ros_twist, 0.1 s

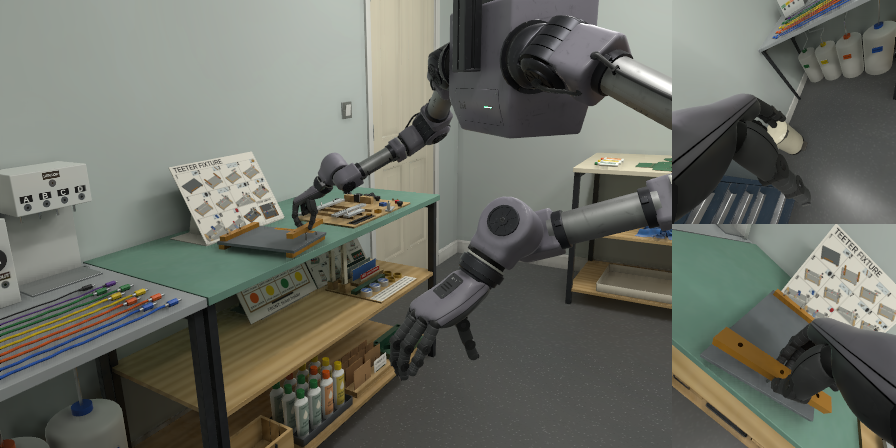R 374 -633 79, 3 0 -100, 80 -60 2, 18, tips 15 30 124, 22 63 126, 5 63 125, -12 43 56, -28 40 51. L 320 390 133, 0 0 -100, -100 0 0, 96, tips 15 12 123, 26 -105 124, 5 -106 125, -16 -106 122, -40 -102 103. Base. Camera 591 1085 541, -18 -95 -26, -98 19 -4

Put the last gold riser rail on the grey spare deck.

right_twist: {linear: {x: 0.008, y: 0.003, z: -0.021}, angular: {x: 0.00, y: 0.00, z: 0.00}}
right_gripper: {position: 0.004}
right_thumb: {thumb_x: 0.000, thumb_y: 0.000, thumb_z: 0.000}
right_index: {index_x: 0.000, index_y: 0.000, index_z: 0.000}
right_middle: {middle_x: 0.000, middle_y: 0.000, middle_z: 0.000}
right_ring: {ring_x: 0.000, ring_y: 0.000, ring_z: 0.000}
right_little: {little_x: 0.000, little_y: 0.000, little_z: 0.000}
left_twist: {linear: {x: 0.000, y: 0.000, z: 0.000}, angular: {x: 0.00, y: 0.00, z: 0.00}}
left_gripper: {position: 0.096}
left_thumb: {thumb_x: 0.000, thumb_y: 0.000, thumb_z: 0.000}
left_index: {index_x: 0.000, index_y: 0.000, index_z: 0.000}
left_middle: {middle_x: 0.000, middle_y: 0.000, middle_z: 0.000}
left_ring: {ring_x: 0.000, ring_y: 0.000, ring_z: 0.000}
left_little: {little_x: 0.000, little_y: 0.000, little_z: 0.000}
cmd_vel: {linear: {x: 0.000, y: 0.000}, angular: {z: 0.00}}
